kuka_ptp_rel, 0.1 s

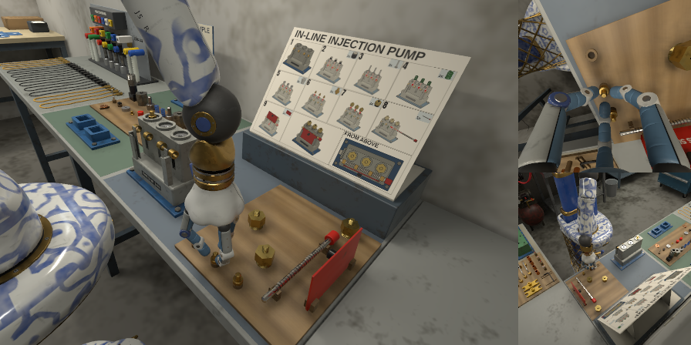R joints 8 22 -28 135 24 27 -8, 328 -175 846, 1 0 -100, 67 -75 0, 20, tips 0 -18 147, 15 9 146, -16 9 147. Torso joints 513. Base. Camera 110 -453 1237, 63 56 -54, 69 -72 7

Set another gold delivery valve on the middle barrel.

PTP_REL {A1 0.17, A2 0.08, A3 0.11, A4 0.05, A5 0.13, A6 -0.13, A7 -0.19}
GRIP(20.0)
